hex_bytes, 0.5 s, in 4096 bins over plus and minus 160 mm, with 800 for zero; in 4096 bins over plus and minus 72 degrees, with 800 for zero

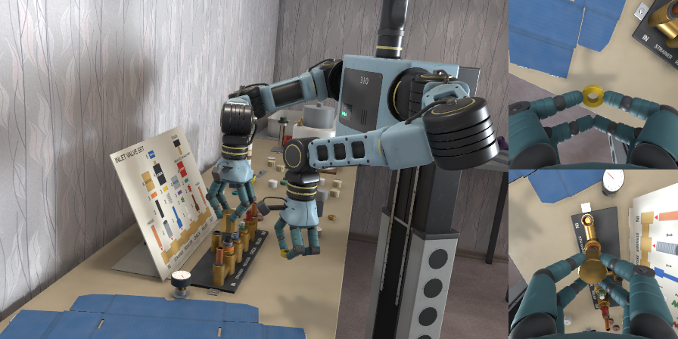R -29 391 1081, -1 100 1, -92 -1 39, 17, tips 19 -17 130, 19 16 130, -19 14 129, -19 -15 129. L 113 427 933, -1 100 0, -28 0 96, 21, tips 19 18 109, 19 -19 109, -19 -7 109, -19 7 109. Base. Camera 1348, 2 25 97, 100 -7 0

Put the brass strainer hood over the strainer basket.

80B801829800800800FB27FF7FD80080080D80C8008007FF8007FF80D800800800800800800F13800800800800800800800800800800800800800800800
